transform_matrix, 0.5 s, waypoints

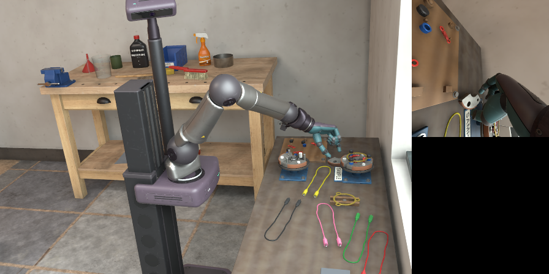R 581 197 52, 48 -29 -83, 63 77 9, 25, tips 15 19 124, 15 74 125, 6 44 75, -10 40 66, -21 39 59. Base. Camera 662 -1427 829, -31 87 -39, 95 29 -10
matrix: -0.614 0.627 0.480 0.581 0.564 0.774 -0.290 0.197 -0.553 0.092 -0.828 0.052; gripper: 0.025; thumb: 0.015 0.019 0.124; index: 0.015 0.074 0.125; middle: 0.006 0.044 0.075; ring: -0.010 0.040 0.066; little: -0.021 0.039 0.059
base: 0.000 0.000 0.000

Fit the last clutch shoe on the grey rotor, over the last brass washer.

matrix: -0.556 0.617 0.557 0.581 0.533 0.779 -0.331 0.198 -0.638 0.113 -0.762 0.017; thumb: 0.015 0.018 0.124; middle: 0.006 0.044 0.074
